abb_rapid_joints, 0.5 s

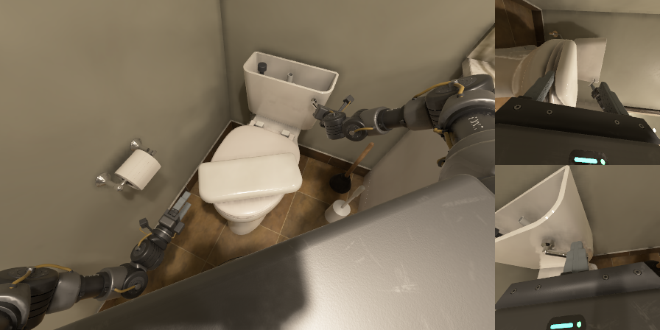R joints 66 55 -119 79 12 -49 -48, 638 -557 185, 78 -42 -47, -57 -79 -24, 0. L joints 36 25 -123 72 63 -1 -40, 472 84 90, 71 -70 -11, -5 -20 98, 85. Torso joints 548. Camera 113 -22 815, 50 -18 -85, -34 -94 0
T_ROB_R: MoveAbsJ [65.9,55.0,-118.6,79.5,12.5,-48.9,-47.9], vmax, fine, tool0;
T_ROB_R: g_MoveTo 0.0;
T_ROB_L: MoveAbsJ [36.4,25.4,-123.5,71.9,62.7,-1.3,-40.1], vmax, fine, tool0;
T_ROB_L: g_MoveTo 84.8;
Set_torso [548.3];

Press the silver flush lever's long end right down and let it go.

T_ROB_R: MoveAbsJ [68.6,57.4,-118.0,83.8,8.7,-49.7,-48.3], vmax, fine, tool0;
T_ROB_R: g_MoveTo 15.0;
T_ROB_L: MoveAbsJ [36.3,25.3,-123.5,71.7,62.8,-1.2,-40.1], vmax, fine, tool0;
